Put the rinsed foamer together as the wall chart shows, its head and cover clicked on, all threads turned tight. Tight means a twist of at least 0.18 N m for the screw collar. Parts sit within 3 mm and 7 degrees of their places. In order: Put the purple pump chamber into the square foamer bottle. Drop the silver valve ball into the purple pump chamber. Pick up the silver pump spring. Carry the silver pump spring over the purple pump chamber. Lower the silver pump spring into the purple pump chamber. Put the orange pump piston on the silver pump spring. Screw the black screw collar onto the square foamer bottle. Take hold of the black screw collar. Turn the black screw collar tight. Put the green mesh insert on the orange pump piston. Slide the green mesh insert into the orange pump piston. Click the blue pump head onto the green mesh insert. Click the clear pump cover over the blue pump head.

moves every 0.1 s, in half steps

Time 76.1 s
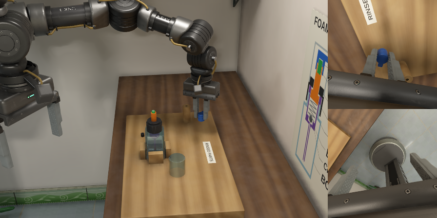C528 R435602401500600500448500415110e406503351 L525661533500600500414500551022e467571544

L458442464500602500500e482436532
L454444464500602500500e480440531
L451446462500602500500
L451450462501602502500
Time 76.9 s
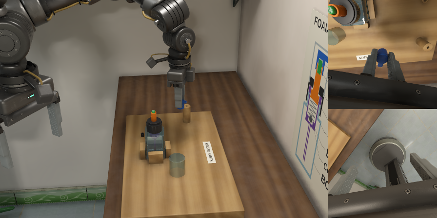C528 R435602401500600500448500415110e406504351 L506641518500600500536500593022e459549553

L445462456501602502500
L445466454500600500500
L445468454500600500500
L448476457499590502500
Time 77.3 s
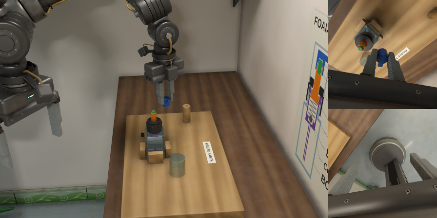C528 R435602401500600500448500415110e406504351 L495634509501600500588499548022e456541552

L454486464501576502500e496488495
L467498472500554500500
L478508483500532500500
L489510491499516502500
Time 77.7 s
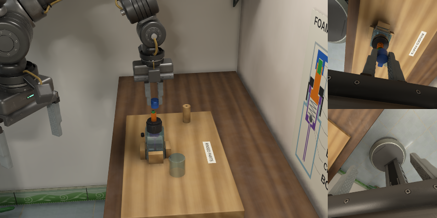C528 R435602401500600500448500415110e406504351 L488633503500600500600500510022e456540551

hold
L500500500
hold
hold
L499504504491500498500
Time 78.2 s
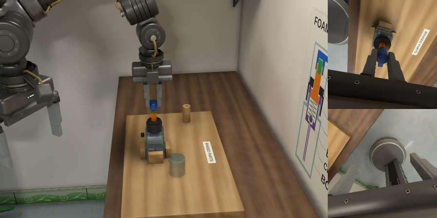C528 R435602401500600500448500415110e406504351 L487633503499600500600501507022e456540551

L498510507480500497500
L498512509474498497500
L500512506476498497500
L501510502485500498500
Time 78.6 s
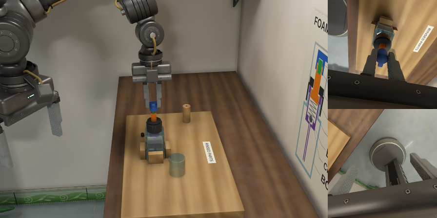C528 R435602402500600500448500415110e406504351 L487636504501599486600500508022e453545562

L499508498
L500504494
L500502494500500500500
L501500496
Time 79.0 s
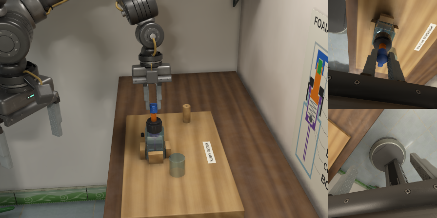C528 R435602401500600500448500415110e406504351 L487637504501599483600500507022e453546563

L499500496
L499500496504500501500
L499500496509500502500
L501500498515500502500
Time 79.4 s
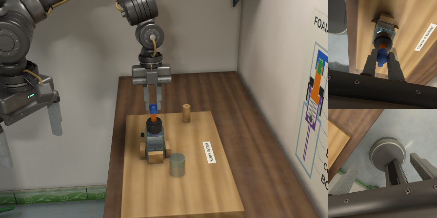C528 R435602402500600500448500415110e406504351 L487637503501599484600500507022e454546561

L500502500521500500500
L501504502521500500500
L499504502517500501500
L501502502511500501500
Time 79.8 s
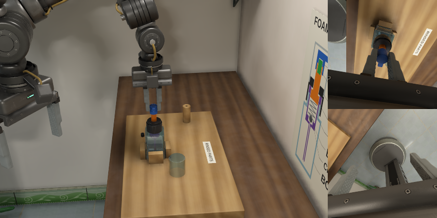C528 R435602401500600500448500415110e406504351 L487637503500600498600500507022e457543553

hold
hold
hold
L500512500
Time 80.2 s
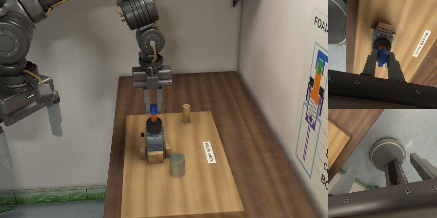C528 R435602401500600500448500415110e406504351 L487637503500600500600500507022e457543551

L500520500
L500526500
L500530500
L501530502
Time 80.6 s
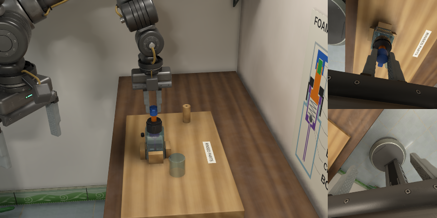C528 R434602401500600500448500415110e406504351 L487638503501600500600499507022e458544551

hold
L501522502
hold
hold
L501512502
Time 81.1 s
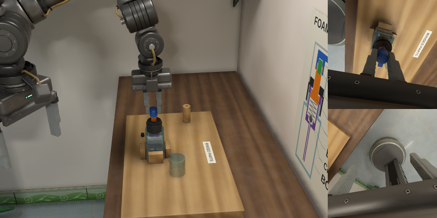C528 R434602401500600500448500415110e406504351 L487639503501600500600499507022e458544551

L500504500499500502514
L500502500
hold
hold
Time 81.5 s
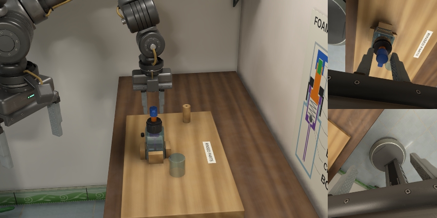C528 R435602401500600500448500415110e406504351 L487640503500600500600500507036e458544551

hold
hold
L501500498500500500528
L510504485
L522512469
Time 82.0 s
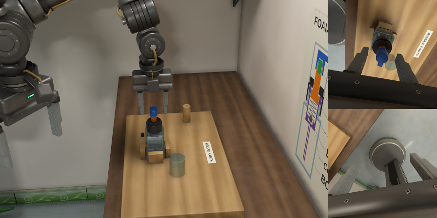C528 R435602401500600500448500415110e406504351 L487640503500600500600500507057e459545550

L535524450
L546536436
L549548432
L549556432
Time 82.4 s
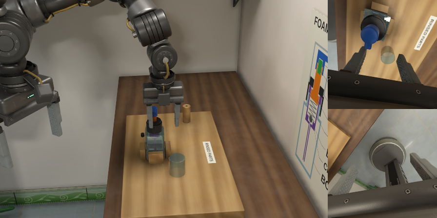C528 R435602401500600500448500415110e406504351 L496646491499600500600501507064e464550537

L545560439
L537560449499502498500
L525554465
L513542482
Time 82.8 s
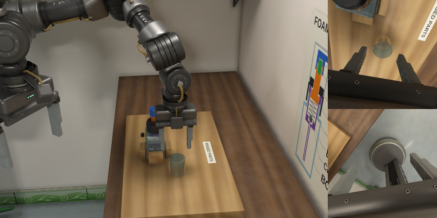C528 R435602401500600500448500415110e406504351 L503657481500600500600500507064e468560523

L507524494
L502510499
hold
hold
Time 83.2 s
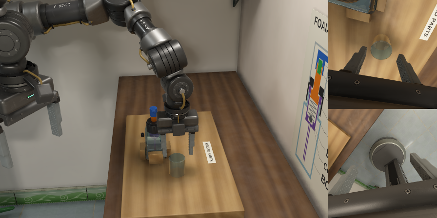C528 R435602401500600500448500415110e406504351 L504661480500600500600500506064e469562522

L496522501
L496542501
L497556503
L498548501
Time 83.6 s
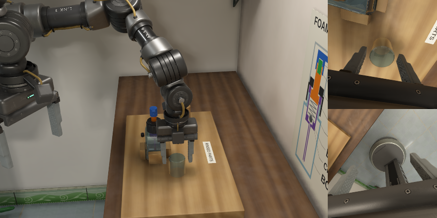C528 R435602401500600500448500415110e406504351 L504668480500600500600500506064e470567522

L498530501
L500512500
hold
L498500501500500500473
hold
